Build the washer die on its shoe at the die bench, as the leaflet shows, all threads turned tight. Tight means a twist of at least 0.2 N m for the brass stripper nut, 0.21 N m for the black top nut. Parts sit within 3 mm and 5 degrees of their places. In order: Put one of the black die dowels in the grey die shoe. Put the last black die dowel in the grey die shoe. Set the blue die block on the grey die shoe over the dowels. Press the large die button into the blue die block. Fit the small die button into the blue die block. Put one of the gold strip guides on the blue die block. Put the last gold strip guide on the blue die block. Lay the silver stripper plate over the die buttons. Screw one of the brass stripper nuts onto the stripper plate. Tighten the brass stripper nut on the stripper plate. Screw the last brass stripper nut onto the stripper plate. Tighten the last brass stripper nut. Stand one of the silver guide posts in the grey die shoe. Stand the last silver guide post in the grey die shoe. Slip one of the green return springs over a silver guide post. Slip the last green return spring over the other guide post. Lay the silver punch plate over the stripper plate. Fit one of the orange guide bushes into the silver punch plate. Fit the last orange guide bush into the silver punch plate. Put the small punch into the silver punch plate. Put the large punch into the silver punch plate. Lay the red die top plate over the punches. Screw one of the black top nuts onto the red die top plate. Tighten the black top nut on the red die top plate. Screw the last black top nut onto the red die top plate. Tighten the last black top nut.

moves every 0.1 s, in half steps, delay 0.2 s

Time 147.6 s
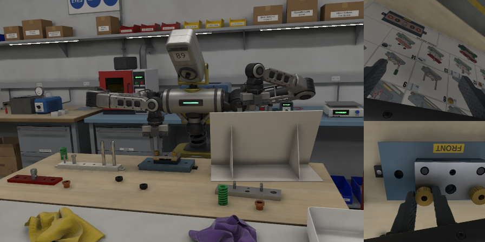C511 R468601583500600500597500477024e400541606 L572569568500600500599500510110e633537598

R501500501500616500500
R501500501500616500500e503490500
R503500500500616500500
R503500500500616500500
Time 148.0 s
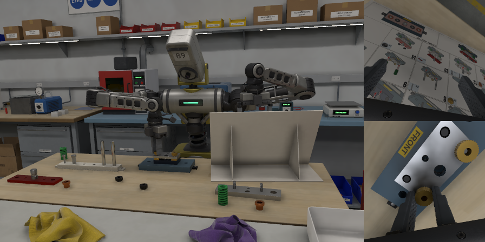C511 R468601583500600500544500410024e400539606 L572569568500600500599500510110e633537598

R503500500500616500500e500490500
R503500500499616499500
R503500500499616499500
R501500499500616500500e499490501
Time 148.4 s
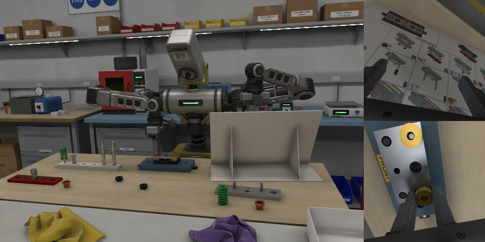C511 R468601583499600500459500409024e401537606 L572569568500600500599500510110e633537598

R501500499500616500500
R501500499499616499500
R501500499499616499500e503486503
R501500499500616500500
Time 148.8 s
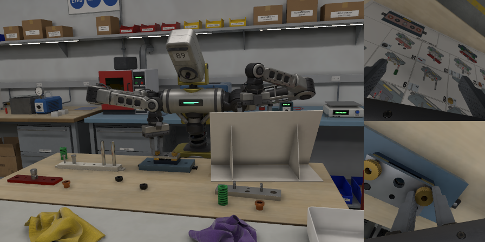C511 R468601583500600500404500473024e401536606 L572569568500600500599500510110e633537598

R501500499500616500500
R501500499500616500500
R501500499500616500500
R501500499500616500500e506486500
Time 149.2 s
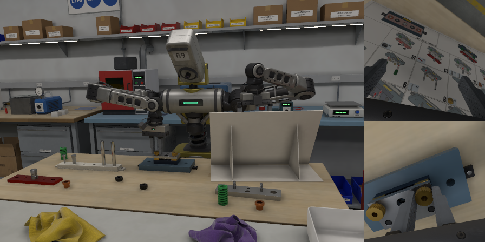C511 R468601583500600500418500557024e401533606 L572569568500600500599500510110e633537598

R501500499500612500500
R500500500500596500500
R500500500500574500500
R500500500500542500500
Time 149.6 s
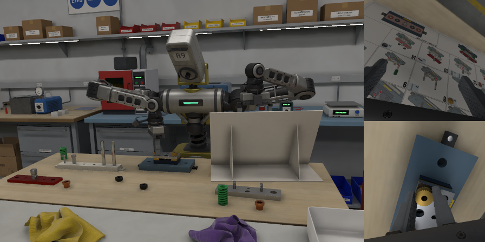C511 R468602583500600500485500599024e402531607 L572569568500600500599500510110e633537598

hold
hold
R500500500500470500510
R500500500500438500507e500500500
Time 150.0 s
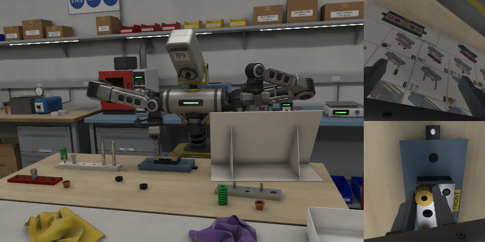C511 R468602583500600500504500600024e402531607 L572569568500600500599500510110e633537598

R500500500500412500500
R500500500500394500500
R500500500500386500500
R500500500500384500500e499508499
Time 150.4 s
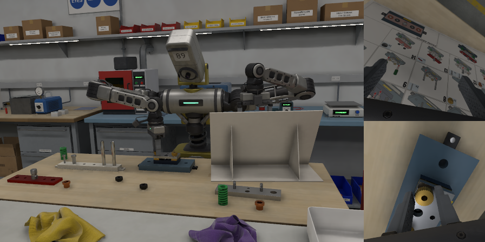C511 R468601583500600500445500583031e402532607 L572569568500600500599500510110e633537598

R500500500500384500500
R500500500500384500500
R500500500500384500500e499508499
R500500500500384500500
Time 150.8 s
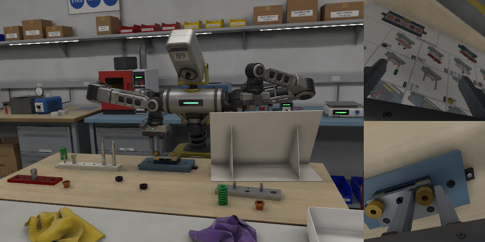C511 R468601583500600500401500511031e401535606 L572569568500600500599500510110e633537598

R500500500500384500500
R500500500500386500500e497508500
R500500500500386500500
R500500500500384500500
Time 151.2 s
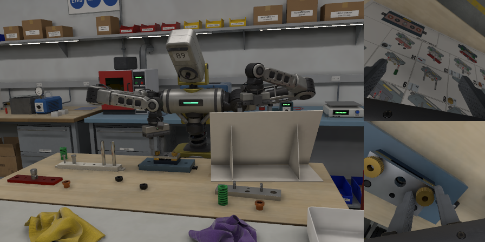C511 R468601583500600500428500430031e401537606 L572569568500600500599500510110e633537598

R500500500500384500500e500504500
R500500500500384500500
R500500500500384500500
R500500500501384499500
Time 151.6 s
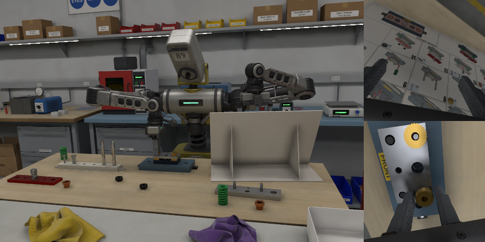C511 R468601583500600500508500400031e400538606 L572569568500600500599500510110e633537598

R500500500501384499500e500504500
R500500500500384500500
R500500500499384501500
R500502500500384500500
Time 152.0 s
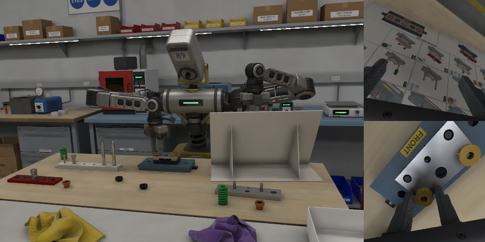C511 R468601583500600500582500443031e400540606 L572569568500600500599500510110e633537598

R500500500500384500500e500504500
R500500500500384500500
R500500500500384500500
R499500499500388500500
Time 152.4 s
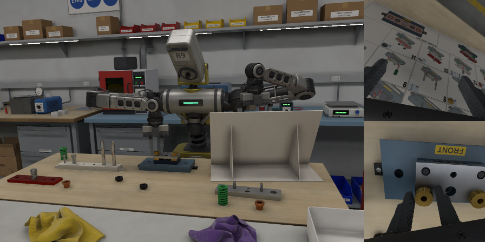C511 R468601583500600500596500527031e400542606 L572569568500600500599500510110e633537598

R499500499500404500500e500500500
R500500500500432500468
R501500501500488500500
R500500500500544500500
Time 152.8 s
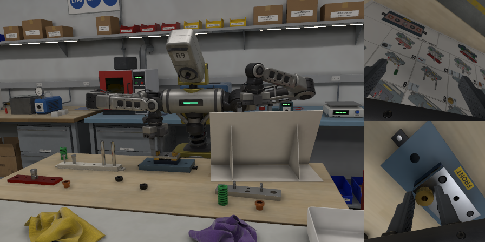C511 R468601583500600500556500583030e400543606 L572569568500600500599500510110e633537598

R500500500500584500500
R500500500500606500500e503492500
R500500500500614500500
R500500500500616500500
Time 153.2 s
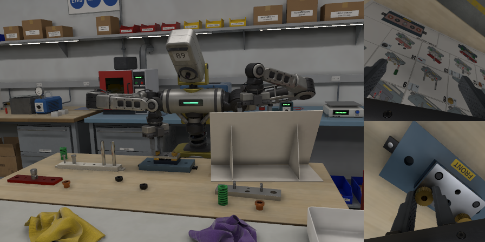C511 R468601583500600500591500542025e400542606 L572569568500600500599500510110e633537598

R501500501500616500500e504490499
R501500501500616500500
R501500501500616500500
R501500501500616500500e504492499
